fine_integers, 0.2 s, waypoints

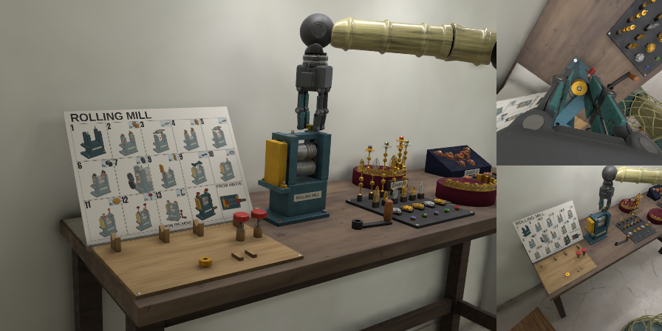R 729 -541 227, 0 1 -100, -99 15 0, 31. Base. Camera 369 740 400, 37 -90 -22, -92 -39 4
72945,-54126,22670,-20444,23824,75,3101,0,0,0

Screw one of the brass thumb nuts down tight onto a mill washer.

72948,-54112,22601,-20446,23865,-38,6,1,2,-1
